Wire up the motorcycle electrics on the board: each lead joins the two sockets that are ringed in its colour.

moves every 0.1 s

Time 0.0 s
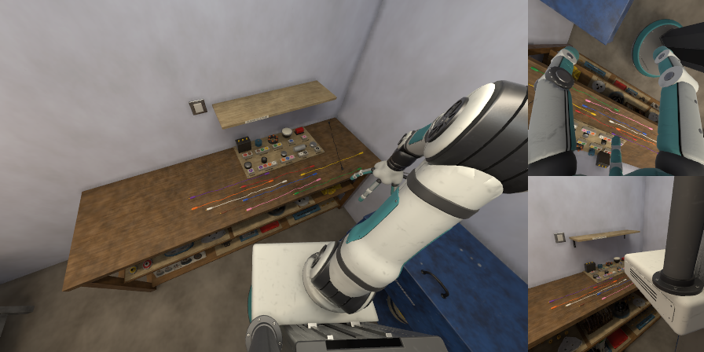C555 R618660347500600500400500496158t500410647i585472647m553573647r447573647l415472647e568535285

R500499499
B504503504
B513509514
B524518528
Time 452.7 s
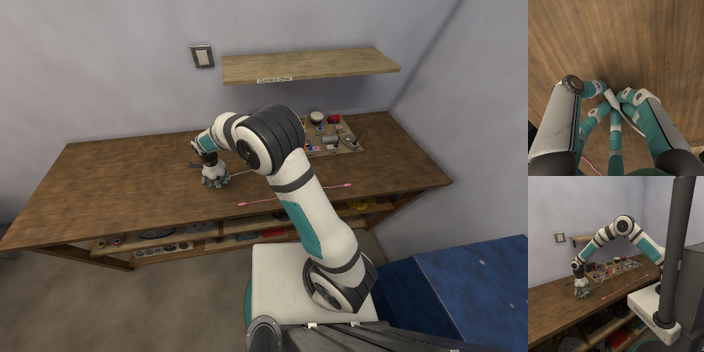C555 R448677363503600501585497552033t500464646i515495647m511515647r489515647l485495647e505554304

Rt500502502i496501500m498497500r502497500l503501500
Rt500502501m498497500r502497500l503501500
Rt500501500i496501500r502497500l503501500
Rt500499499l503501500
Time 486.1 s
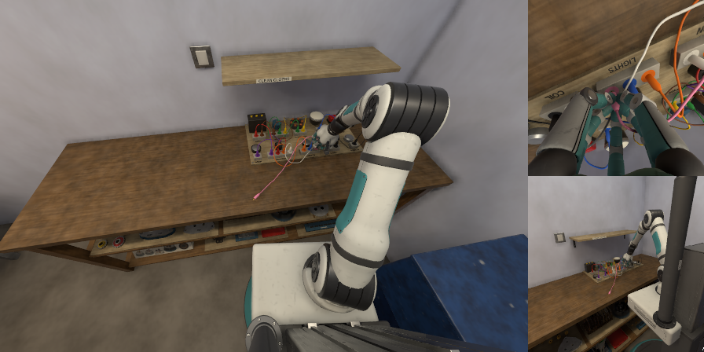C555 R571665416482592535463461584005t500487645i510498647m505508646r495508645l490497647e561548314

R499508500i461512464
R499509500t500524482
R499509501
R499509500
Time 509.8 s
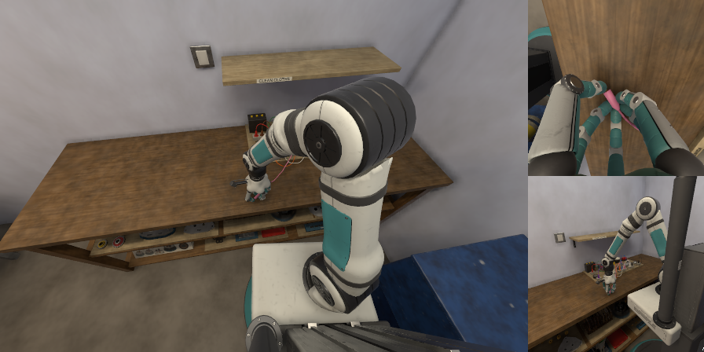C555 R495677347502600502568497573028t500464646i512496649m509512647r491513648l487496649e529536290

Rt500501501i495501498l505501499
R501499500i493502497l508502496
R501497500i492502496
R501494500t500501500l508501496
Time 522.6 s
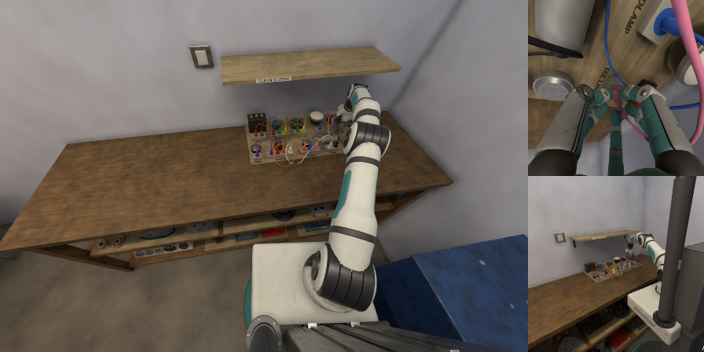C555 R611663458512591538527460587027t500480647i520494647m514519647r488517647l480494647e573585338

R492484476506500499500m500500501l501500500
R490482471505500499500m499499500
R489479465m498497500
R487476460m498497499
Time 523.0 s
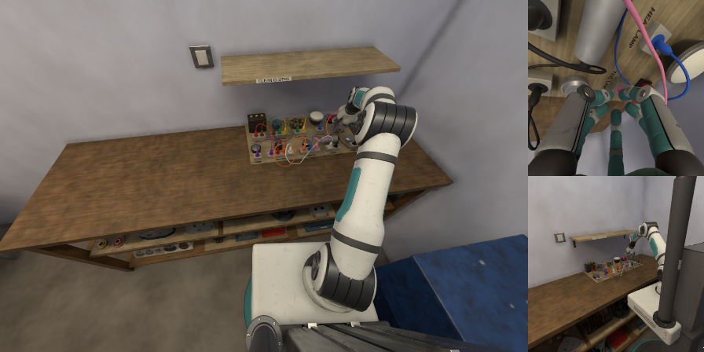C555 R607655446514588545526453584025t500480647i519494647m513518647r489516647l481494647e569564327

R487473457
R487473456
R488475456m499499500
R489477455
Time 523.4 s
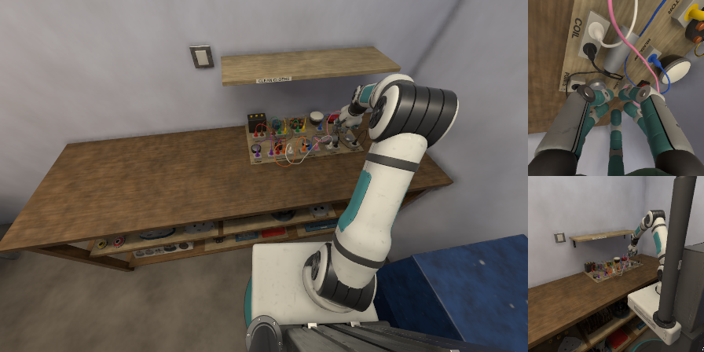C555 R602644428514588546526452584024t500480647i519494647m512516647r489516647l481494647e564547311

R491481453497500501500
R494485451496500501500
R497488450495500501500
R498489449495500502500
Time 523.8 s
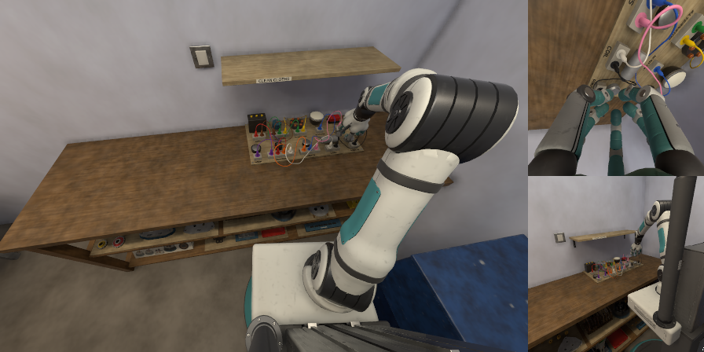C555 R599638410513589543526455585023t500480647i519494647m511516647r489516647l481494647e560537294

R498490450495500502500
R499491452496500501500
R499493458496500501500
R499494465
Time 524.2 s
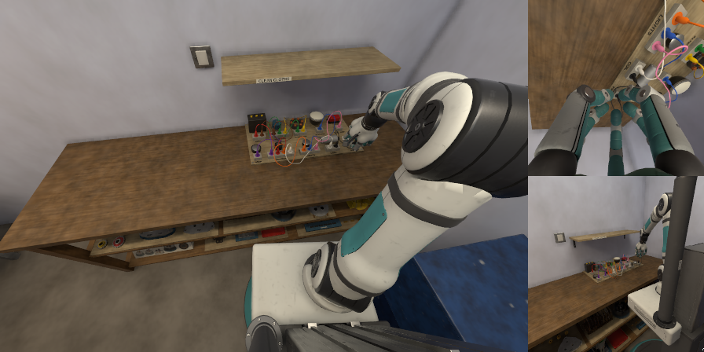C555 R598634388512592537527461588023t500480647i519494647m511516647r489516647l481494647e556531280

R499495472
R499495478
R500497488
hold
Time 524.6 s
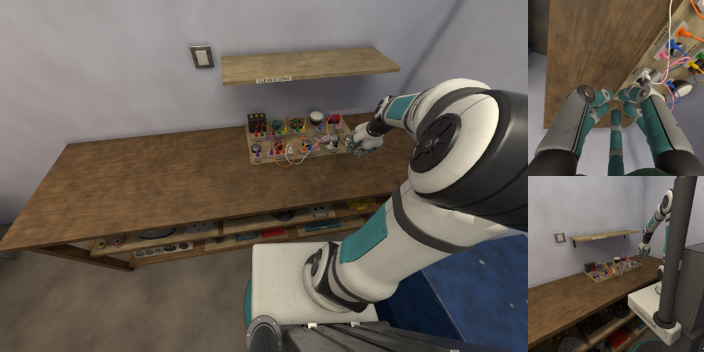C555 R598632378511592536527462588023t500480647i519494647m511516647r489516647l481494647e553530272

hold
hold
Rt500499500i501499500m501501500r499501500l499500500
Rt500495500i504498500m503504500r497504500l495499500
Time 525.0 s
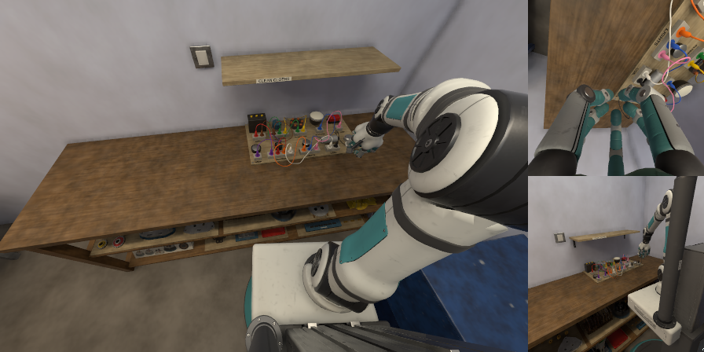C555 R598632378511593536527462588023t500480647i519494646m511516647r489516647l481494647e553530272

Rt500492500i508497500m505507500r495507500l492498500
Rt500489500i510497500m506509500r494509500l490497500
Rt500489500i511497500m507510500r493510500l489496500
Rt500489500i512496500m507510500r493510500l488496500
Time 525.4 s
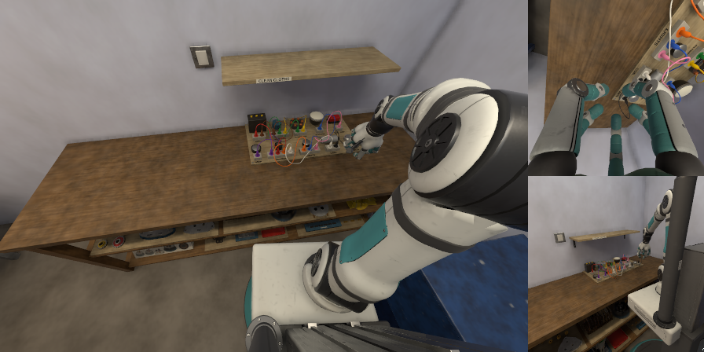C555 R598632378511593536527462588044t500469647i528491646m517524647r483524647l472491647e553530272

Rt500489500i512496500m507510500r492510500l488496500
Rt500489500i511496500m507509500r493509500l489496500
hold
Rm503504500
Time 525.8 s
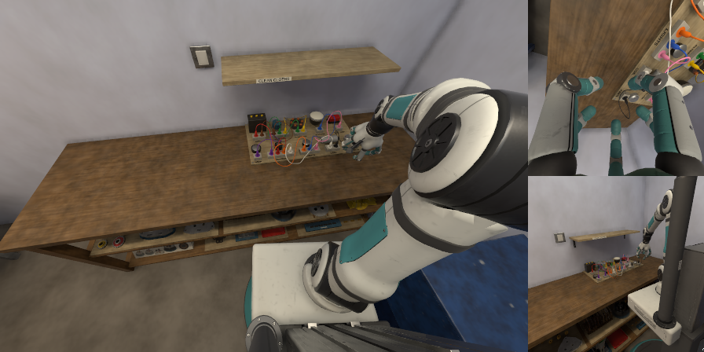C555 R598632379511593536527462588071t500456647i541486646m525535647r474535647l459486647e553530272

hold
Ri501500500l499500500
hold
hold
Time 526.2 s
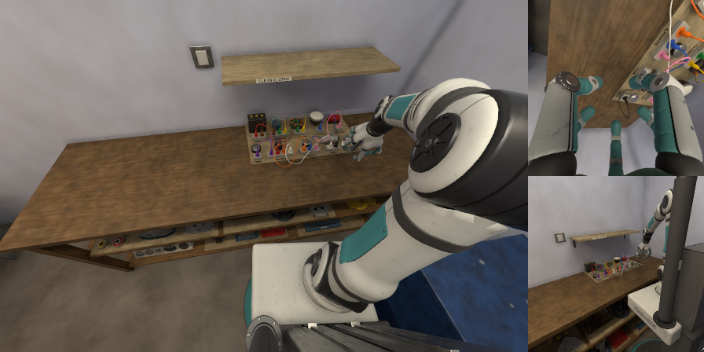C555 R598632378511593536527462588073t500455647i542486646m526536647r474536647l458486647e553530272

hold
hold
hold
hold
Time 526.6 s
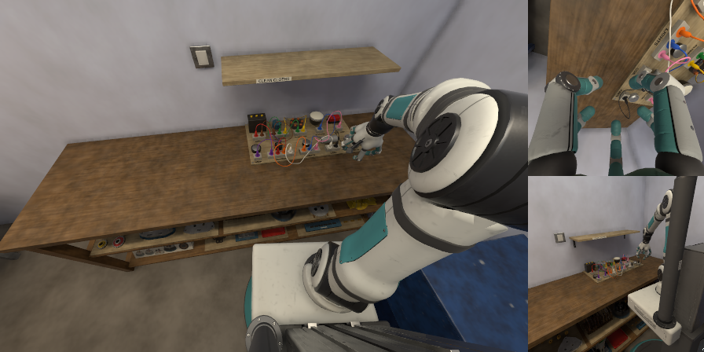C555 R598632378511593536527462588073t500455647i542486646m526536647r474536647l458486647e553530272

done
